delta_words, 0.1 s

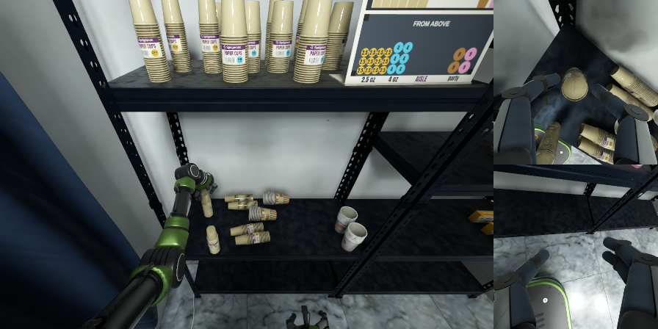R 218 842 189, 32 74 59, 94 -32 -10, 81, tips 0 -50 145, 12 48 147, -12 48 147. L -212 711 659, -14 97 22, 84 0 54, 47, tips 0 33 145, 12 -31 147, -12 -31 147. Base. Head 0 38. Camera 1436, 0 62 79, 100 0 0

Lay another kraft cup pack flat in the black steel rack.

R right 0 open 1t500500500i500500500m500500500 L down 3 away 1 tipaway 0 close 9t500496499i500503499m500504500
